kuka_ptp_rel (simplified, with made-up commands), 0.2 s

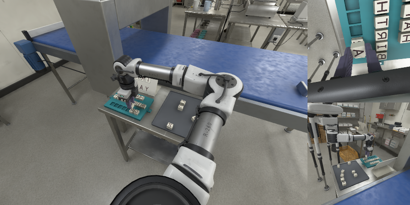R joints 37 100 -91 106 -81 86 -3, 711 136 70, 1 1 -100, 95 -32 0, 25. Torso joints 606. Base. Head 2 46. Camera 251 3 559, 70 2 -72, 3 -100 0

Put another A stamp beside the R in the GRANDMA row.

PTP_REL {A1 -2.92, A2 -0.16, A3 -0.86, A4 -2.02, A5 -0.26, A6 -0.43, A7 4.64}
GRIP(0.0)
